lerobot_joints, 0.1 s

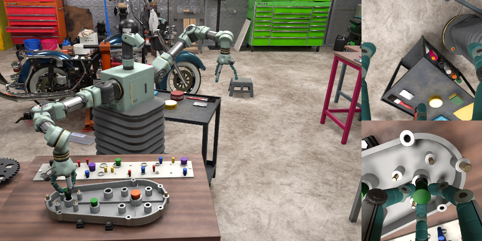R joints 90 94 -87 78 -128 114 -36, 302 -695 1085, 0 0 -100, -95 31 0, 23, tips 0 -19 146, 16 10 146, -18 10 146. L joints -17 130 21 94 -86 106 -107, 414 435 1300, 0 0 -100, 0 -100 0, 142, tips 0 82 147, 71 -41 147, -71 -41 147. Torso joints 482. Base. Camera 1284 -1331 1909, -50 75 -42, 83 56 1
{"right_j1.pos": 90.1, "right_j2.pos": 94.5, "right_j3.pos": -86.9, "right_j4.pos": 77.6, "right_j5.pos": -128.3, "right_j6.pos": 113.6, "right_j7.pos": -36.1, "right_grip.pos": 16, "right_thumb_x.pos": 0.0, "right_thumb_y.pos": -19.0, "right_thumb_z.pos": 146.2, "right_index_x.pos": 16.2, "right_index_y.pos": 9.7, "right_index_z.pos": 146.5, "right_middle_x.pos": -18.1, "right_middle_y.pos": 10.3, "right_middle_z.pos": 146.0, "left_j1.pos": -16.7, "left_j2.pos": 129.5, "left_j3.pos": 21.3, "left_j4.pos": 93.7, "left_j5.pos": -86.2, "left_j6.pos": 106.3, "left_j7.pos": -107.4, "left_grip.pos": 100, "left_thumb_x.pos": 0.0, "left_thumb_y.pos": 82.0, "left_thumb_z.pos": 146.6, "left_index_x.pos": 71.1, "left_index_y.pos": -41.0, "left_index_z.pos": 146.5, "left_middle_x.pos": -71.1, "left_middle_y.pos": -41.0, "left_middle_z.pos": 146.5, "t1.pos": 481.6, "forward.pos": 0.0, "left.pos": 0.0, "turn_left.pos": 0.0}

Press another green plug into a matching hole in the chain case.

{"right_j1.pos": 90.1, "right_j2.pos": 94.5, "right_j3.pos": -86.8, "right_j4.pos": 77.7, "right_j5.pos": -128.4, "right_j6.pos": 113.7, "right_j7.pos": -36.1, "right_grip.pos": 6, "right_thumb_x.pos": 0.0, "right_thumb_y.pos": -12.3, "right_thumb_z.pos": 143.3, "right_index_x.pos": 8.3, "right_index_y.pos": 4.8, "right_index_z.pos": 142.5, "right_middle_x.pos": -10.4, "right_middle_y.pos": 5.4, "right_middle_z.pos": 142.3, "left_j1.pos": -16.7, "left_j2.pos": 129.5, "left_j3.pos": 21.3, "left_j4.pos": 93.7, "left_j5.pos": -86.2, "left_j6.pos": 106.3, "left_j7.pos": -107.4, "left_grip.pos": 100, "left_thumb_x.pos": 0.0, "left_thumb_y.pos": 82.0, "left_thumb_z.pos": 146.6, "left_index_x.pos": 71.1, "left_index_y.pos": -41.0, "left_index_z.pos": 146.5, "left_middle_x.pos": -71.1, "left_middle_y.pos": -41.0, "left_middle_z.pos": 146.5, "t1.pos": 481.6, "forward.pos": -0.2, "left.pos": 0.1, "turn_left.pos": 0.0}
